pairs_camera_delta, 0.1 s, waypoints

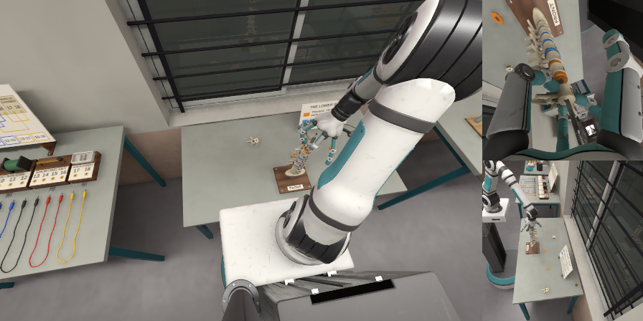R 265 -61 782, -43 61 67, -78 12 -61, 30, tips 0 -21 130, 92 -30 143, 15 21 133, -13 19 133, -92 -30 143. Base. Camera 981, 0 -48 -88

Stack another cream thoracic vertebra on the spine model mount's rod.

position x=+1 y=+5 z=+9 rotation rx=-2.4 ry=-4.3 rz=+2.8 grip=-15 thumb thumb_x=+0 thumb_y=+1 thumb_z=+1 index index_x=+1 index_y=+0 index_z=+0 middle middle_x=-4 middle_y=-5 middle_z=-3 ring ring_x=+2 ring_y=-4 ring_z=-2 little little_x=-1 little_y=+0 little_z=-1 | base forward=+0 left=+1 turn_left=+0.0
